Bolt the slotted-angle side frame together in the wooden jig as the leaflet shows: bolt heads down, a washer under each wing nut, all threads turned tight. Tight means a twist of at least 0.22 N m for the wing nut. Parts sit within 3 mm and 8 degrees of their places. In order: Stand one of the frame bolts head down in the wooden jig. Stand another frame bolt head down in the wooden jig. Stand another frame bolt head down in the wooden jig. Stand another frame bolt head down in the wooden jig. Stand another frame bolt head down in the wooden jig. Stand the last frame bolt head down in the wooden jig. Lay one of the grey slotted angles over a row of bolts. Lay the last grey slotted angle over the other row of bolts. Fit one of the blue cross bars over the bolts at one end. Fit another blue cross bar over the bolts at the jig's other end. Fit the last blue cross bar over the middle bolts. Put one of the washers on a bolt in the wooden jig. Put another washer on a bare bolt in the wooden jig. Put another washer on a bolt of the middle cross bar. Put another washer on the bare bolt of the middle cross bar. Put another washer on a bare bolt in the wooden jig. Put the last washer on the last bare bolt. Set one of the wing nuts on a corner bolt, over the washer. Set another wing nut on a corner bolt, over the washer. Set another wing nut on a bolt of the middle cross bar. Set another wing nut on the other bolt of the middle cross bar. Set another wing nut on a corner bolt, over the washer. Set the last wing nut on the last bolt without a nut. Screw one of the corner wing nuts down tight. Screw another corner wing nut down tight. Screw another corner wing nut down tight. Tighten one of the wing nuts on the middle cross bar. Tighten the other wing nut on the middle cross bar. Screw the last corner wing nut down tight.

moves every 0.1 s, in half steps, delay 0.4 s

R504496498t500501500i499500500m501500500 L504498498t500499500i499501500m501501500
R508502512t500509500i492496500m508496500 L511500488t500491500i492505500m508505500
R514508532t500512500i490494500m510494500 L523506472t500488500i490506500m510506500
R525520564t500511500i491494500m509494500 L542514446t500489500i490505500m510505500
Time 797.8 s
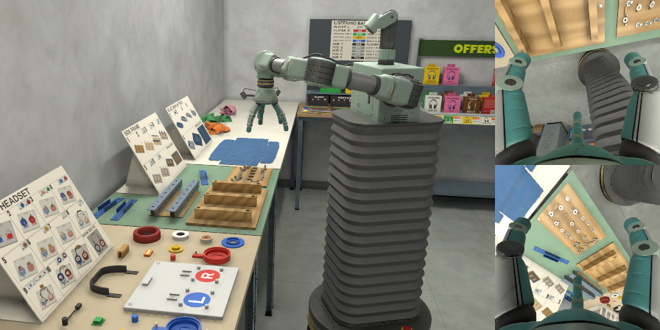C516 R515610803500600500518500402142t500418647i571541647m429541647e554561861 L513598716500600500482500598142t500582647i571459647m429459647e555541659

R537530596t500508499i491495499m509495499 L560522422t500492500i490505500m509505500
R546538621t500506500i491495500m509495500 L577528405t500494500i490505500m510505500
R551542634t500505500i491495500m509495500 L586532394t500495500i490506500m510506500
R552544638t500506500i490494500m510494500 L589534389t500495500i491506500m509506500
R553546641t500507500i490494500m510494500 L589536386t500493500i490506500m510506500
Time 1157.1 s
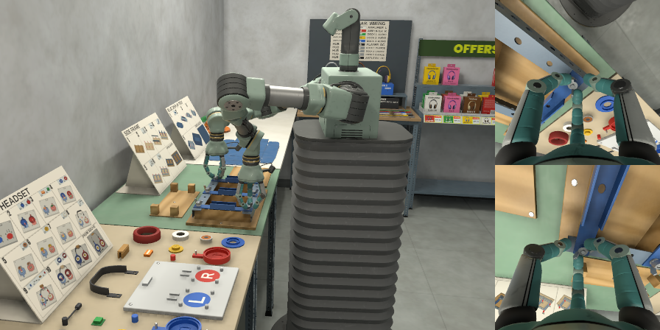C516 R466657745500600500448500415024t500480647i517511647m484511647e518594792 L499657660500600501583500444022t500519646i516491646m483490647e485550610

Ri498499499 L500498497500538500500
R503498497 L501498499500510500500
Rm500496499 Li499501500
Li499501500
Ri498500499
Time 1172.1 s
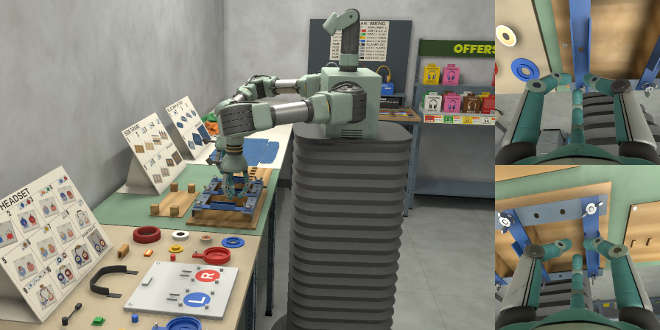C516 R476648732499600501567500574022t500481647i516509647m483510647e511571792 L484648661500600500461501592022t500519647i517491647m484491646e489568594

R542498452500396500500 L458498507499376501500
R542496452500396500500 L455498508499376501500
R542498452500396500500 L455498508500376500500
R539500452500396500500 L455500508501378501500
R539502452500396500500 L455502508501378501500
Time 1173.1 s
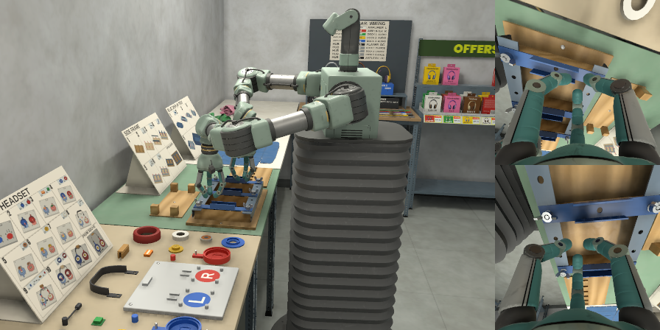C516 R494648710499600500422500563022t500481647i516509647m483510647e500562776 L462648665500600500427501432022t500519647i517490647m484491646e490582599

R519506479499456499500 L480504504501442501500
R509502490500476500500 L490500502500468503500
hold
R503498500 L501498501500496500500
hold
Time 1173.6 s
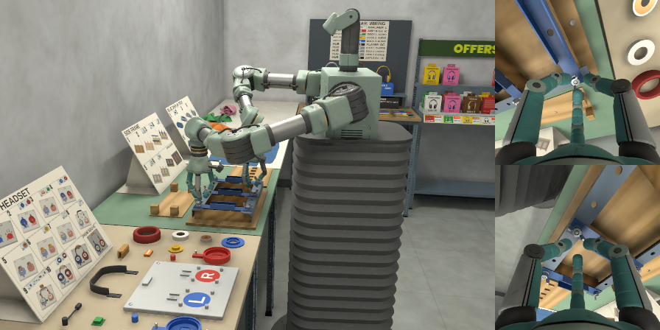C516 R501651702500600500400500505022t500481647i516509647m483510647e495559764 L454651666501600500498500400022t500519647i517490647m484491646e490589605

L503498500500500500500
L503500500
L501516499499506501500
L500530500500520500500
L497528500500560500500
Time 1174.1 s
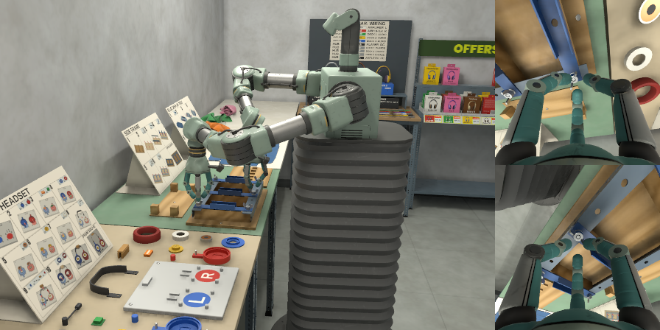C516 R502651701500600500400500497022t500481647i516509647m483510647e495559762 L453651666500600500508500400022t500519647i517490647m484491646e490590606

L494512503500600500500
L493500505500628500500
L493498507500638500500
L495498509500642500500
L496498510500642500500i499501500m500497501
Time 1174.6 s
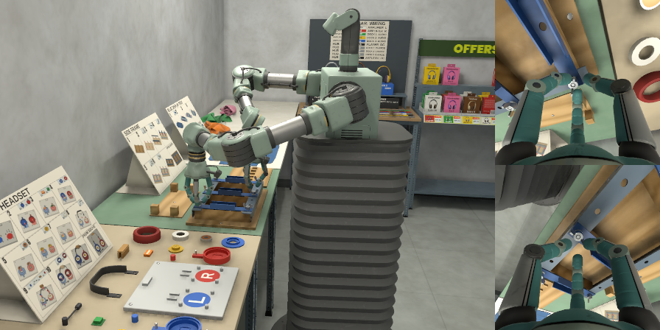C516 R502651701500600500400500498022t500481647i516509647m483510647e495559762 L452656666501600500486500401022t500519647i517490647m484491646e490592607

L499496510500642500500
L500496511501640501500
L503498511501640501500i498502499m501497500
L505498510500640500500m501497500
L507496510500642500500
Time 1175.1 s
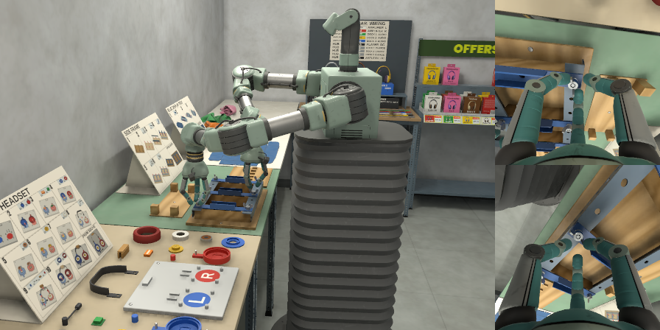C516 R502651701500600500400500498022t500481647i516509647m483510647e495559762 L450656668500600500407500464023t500519647i518490647m483492646e488584609

L509496508500642500500
L512496505500642500500i497502499
L513498504500642500500
L514498502500642500500
L514498499500640500500i498502499m502498500
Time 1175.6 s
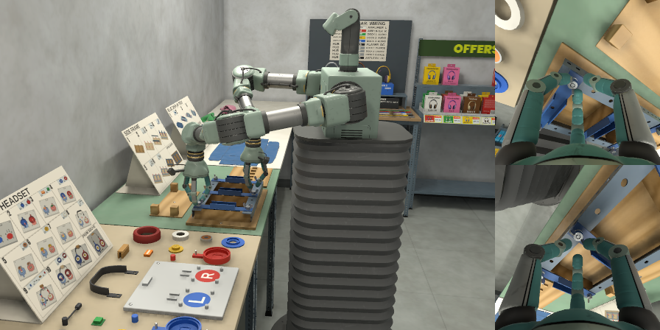C516 R502651701500600500400500498022t500481647i516509647m483510647e495559762 L451656670500600500425500566023t500519647i517490647m483490647e486577612

L514496497500640500500
L513498495500640500500e499486501
L510496493500642500500e500488497
L508498491500642500500
L508498488500642500500m502500499
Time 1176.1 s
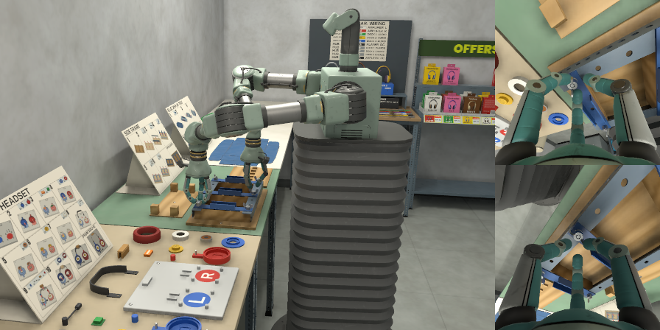C516 R502651701500600500400500498022t500481647i516509647m483510647e495559762 L453656671500600500525500597023t500519647i517490647m483490647e485572613

L505496488500642500500
L502496489500640500500
L501498490499632499500i498502498
L501496493500592500500
L503496497500548500500
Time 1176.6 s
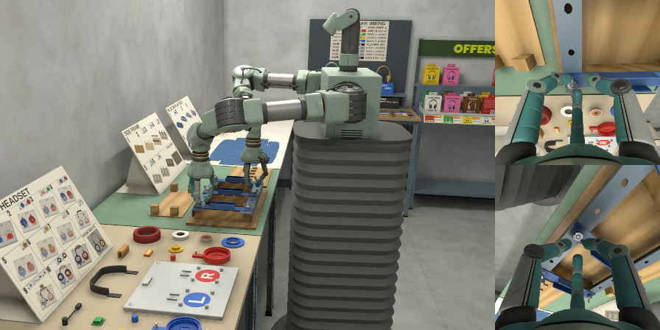C516 R502651701500600500400500498022t500481647i516509647m483510647e495559762 L455656669500600500597500522022t500519647i517490647m483490647e484567612

hold
Li498502499
hold
Li498502500
hold
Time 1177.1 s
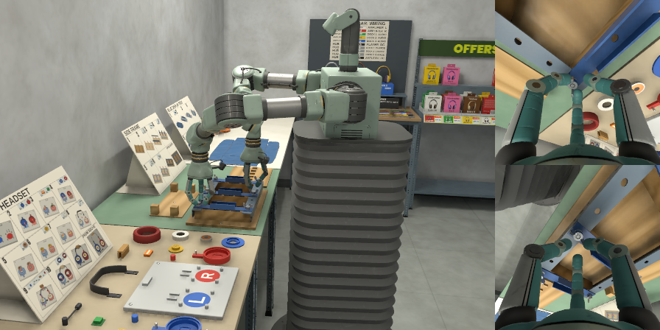C516 R501651701500600500400500498022t500481647i516509647m483510647e495559762 L455656667500600500587500451022t500519647i516491646m483490647e484564612

hold
L504496501
hold
Lm502500499
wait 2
R501498499500490500500 L504486504500454500500
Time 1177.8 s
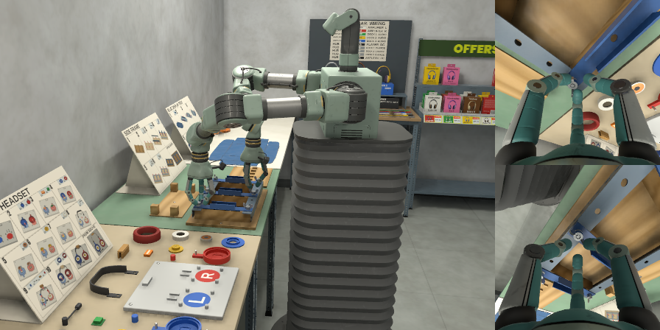C516 R501651701500600500400500498022t500481647i516509647m483510647e495559762 L455656667500600500587500451022t500519647i516491647m483490647e484564612

R501498499500482500500 L505474507500406500500i499502499
R501496499500474500500 L503470511500374500500
R501496499500474500500 L502474510500366500500i501499500m499500501
R501498496500472500500 L500484508500366500500
R501498496500474500500 L497492506500366500500
R503498494500472500500 L496496504500364500500
R503498494500474500500 L496498502500364500500
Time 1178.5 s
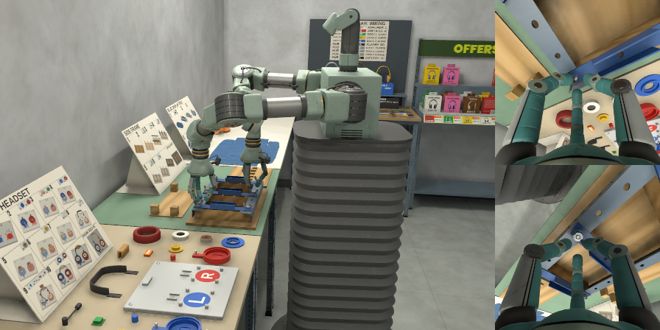C516 R501651701500600500401500489022t500481647i516509647m483510647e494558761 L455653669500600500600500493020t500519647i515492646m485490646e484563612

R503498494500474500500 L496496502500364500500
R504498496500474500500 L499498499500366500500e503530497
R505496494500472500500 L499498499500366500500
R505498494500472500500 L499498499499366501500
R505498494500472500500 L499498499499364501500
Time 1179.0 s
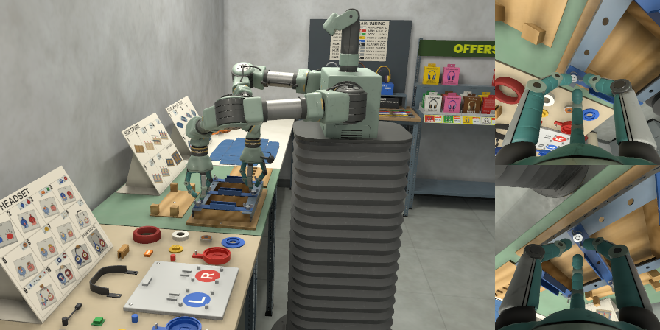C516 R501651700500600500405500468022t500481647i516509647m483510647e494556759 L454651670500600500556500583022t500519647i516491646m484490647e484566612

R504498496500474500500 L501496499500364500500
R506498497500474500500 L503498500500364500500
R507498495500474500500 L501496501500366500500
R507498495500472500500 L501498501500366500500
R507498495500472500500 L500498503500366500500
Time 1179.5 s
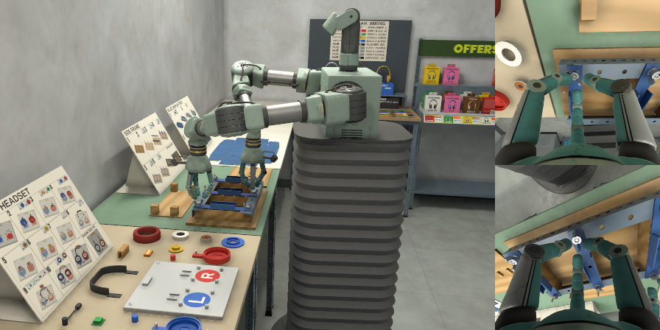C516 R502651698500600500414500449022t500481647i516509647m483510647e493554756 L453651670500600500456500590022t500519647i516491646m484490647e485571611

R507498498500474500500 L500498503500364500500
R508498497500474500500 L500498503499364501500
R508496497500474500500 L499498501499364501500e506538508
R508496497500472500500 L496498502500366500500
R507498498500472500500 L496498502500366500500
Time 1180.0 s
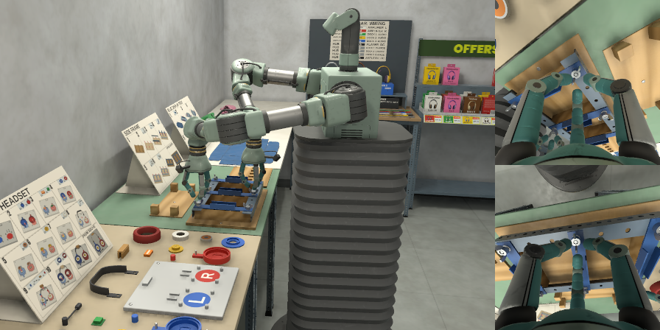C516 R502651698500600500427500432022t500481647i516509647m483510647e493552754 L453651670500600500400500507022t500519647i516491646m484490647e486577609

R507498498500474500500 L494496500500366500500
R506498500500474500500 L496496496500366500500
R504500501500476500500 L497500492500374500500
R504516501500492500500 L500516494500420500500
R503532500499516501500 L501532499500478500500
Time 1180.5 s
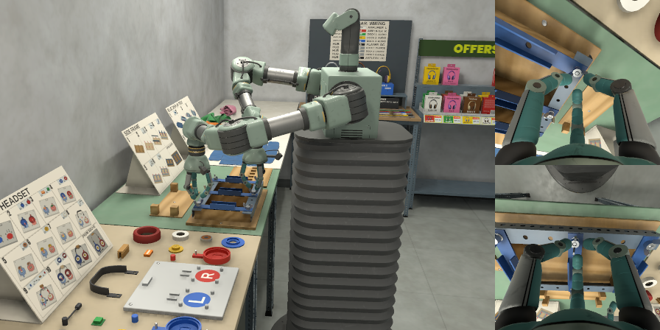C516 R504651697501600500443500418022t500481647i516509647m483510647e493550751 L451651670500600500444500417022t500519647i516491646m484490647e488584610

R499530499500560500500 L504528504500542500500
R493514499500600500500e501556531 L505514507500584500500
R492502500501626501500e504558537 L507500507499608501500
R492500503501634501500 L510498507499614501500i501500501
R493500505501634501500m498498501 L512496505500614500500
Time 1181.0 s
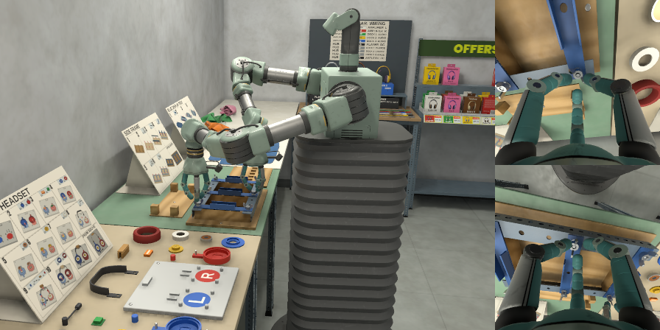C516 R504654697501600500451500413022t500481647i516509647m483510647e492551750 L451654669500600500516500401022t500519647i516491646m484490647e489591611

R493498505499636501500 L510498504500614500500i502501501
R495498509499636501500m497497501 L511498502500616500500
R496498510499636501500m496497500 L511498502500616500500t500498499
R498498511500636500500 L511496500500616500500
R500498511500636500500t500501499 L511496497501614499500
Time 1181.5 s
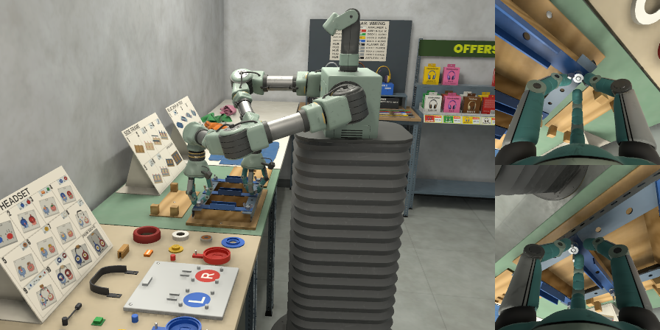C516 R502656697500600500401500483022t500481647i516509647m486511646e493563757 L452656671500600500444500417022t500520647i515490647m484490647e488587611

R503498511500636500500m496499501 L511496497501614499500
R505498513500636500500 L510498495500614500500t500498499
R507498510500634500500t500502499m496499501 L508496494500616500500i501501499
R507498510501634501500 L508498494500616500500i501502499
R510498507501636501500 L507496493500616500500
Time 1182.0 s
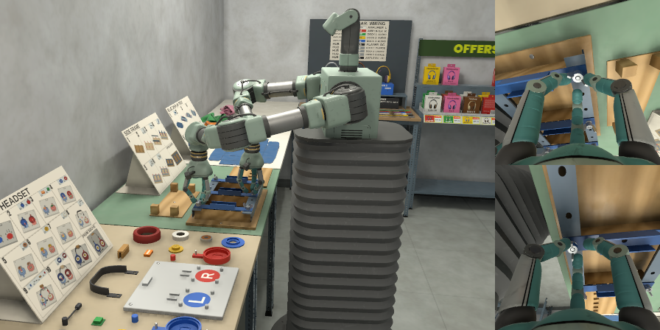C516 R500656698500600500437500577022t500480647i516509647m485509646e496574765 L454656671500600500400500492023t500520647i516490647m484490647e487581610

R510498507501636501500 L505496491500616500500
R513498504500636500500t500503500e526562510 L502496491500616500500
R513498504500636500500m499500501e527564506 L501498490500614500500
R513498501500636500500t500503499m499500500 L500496492500614500500i499502500
R513500498501636501500m500501500 L497496492500616500500
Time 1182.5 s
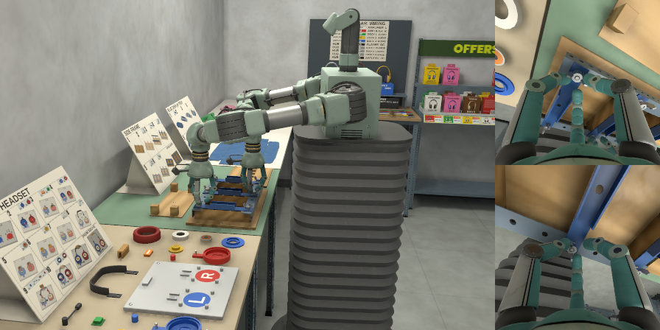C516 R501656701500600500536500593023t500480647i516509647m483509647e500586769 L455656669500600500432500573023t500519646i518490647m484490647e486575610

R513500495501636501500 L497496494500616500500
R511498494500636500500m501500500 L496498496500616500500
R510498493500634500500e519540488 L496498496500614500500
R508498491500630500500m501499500e508520488 L494496497500612500500t500499500
R505498491500628500500e495498490 L493496499500610500500
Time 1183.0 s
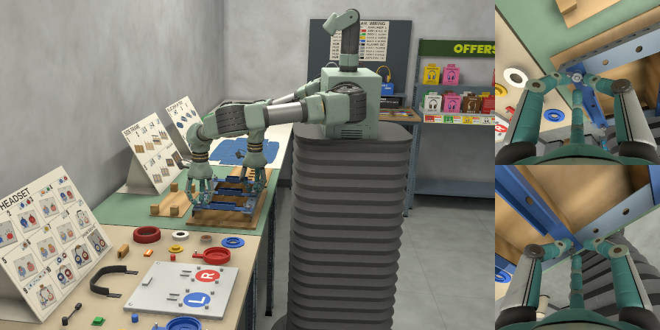C516 R504656701500600500599500515023t500481647i516509647m481509647e506599771 L454656667500600500514500599023t500519646i517490647m484490647e485570609

R504498490500630500500m502499499e490490491 L493498502500610500500i499503499
R501498490500630500500e488488492 L494498503500610500500
R498498490500630500500t500501500e500508489 L494496503500610500500t500499500
R497498492500630500500m501498499e509524487 L496496504500610500500i500503499
R495498493500632500500m500497499e511526488 L497496506500612500500
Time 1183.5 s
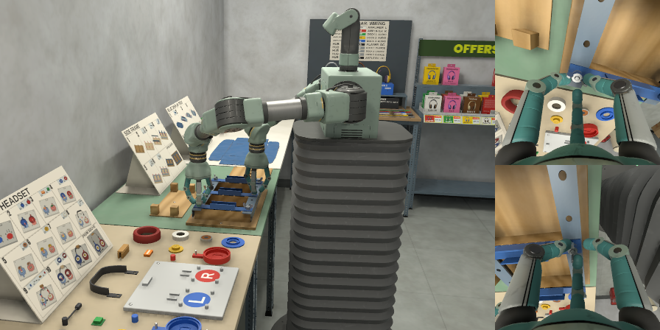C516 R505656699500600500564500423023t500482646i516509647m482510647e509606768 L453656666500600500585500553022t500519647i517490647m484490647e485566611

R497498494500602500500e507514493 L497498506500586500500
R500498497500558500500m500496500 L500498503500548500500
Rt500500499 Li501503500
Rt500500499m500496500
Rt500499500m500496499
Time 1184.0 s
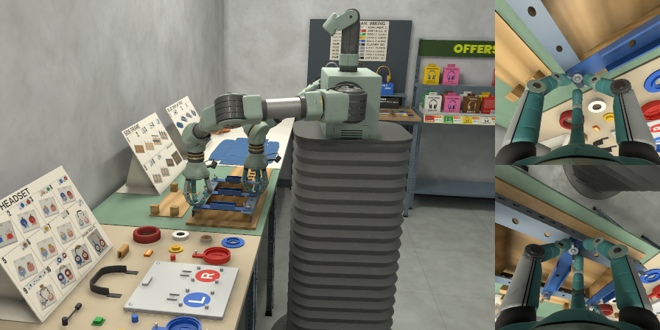C516 R504656697500600500469500405022t500482647i516509647m484511646e509608766 L451656667500600500596500470022t500519647i516490646m484490647e484564614

R501496501500498500500t500500501
R504488504500466500500 L504488498500472500500
R507478507500420500500 L507478495500432500500i501502500
R509472508500382500500 L510470495500400500500
R509472508500364500500e479454508 L511472494500386500500t500501500e504502484
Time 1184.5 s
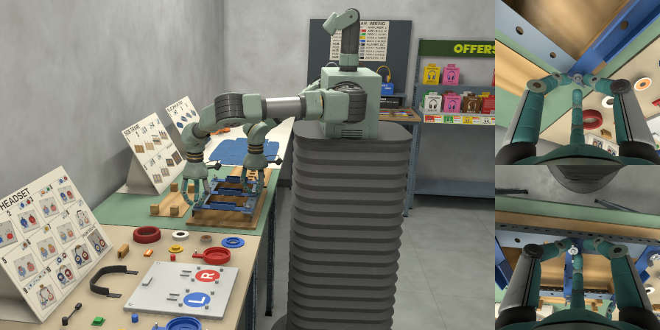C516 R504656697500600500446500416022t500481646i516509647m484510647e509609765 L450656667500600500587500451022t500519647i516491646m484490647e484564614

R507480510500360500500m500501501e474432514 L511480497500384500500i500499500e502510486
R505490510500360500500m500502501 L510490498500384500500i499498500
R500494511500362500500 L509494502500384500500
R500498511500362500500m500501500 L509498502500382500500
R498498511500362500500 L507498504500382500500
